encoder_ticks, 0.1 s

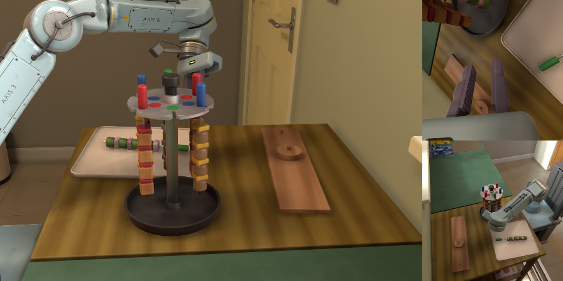R joints -48 40 -29 61 -62 133 -66, 534 228 172, -13 -60 -79, -65 65 -39, 23. Torso joints 509. Base. Camera 471 -729 510, 11 90 -42, 99 -11 2
1496,2504,1721,2743,1347,3557,1296,23,509,0,0,2048

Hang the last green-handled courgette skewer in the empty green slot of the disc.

1528,2529,1742,2720,1429,3580,1349,23,509,0,0,2048
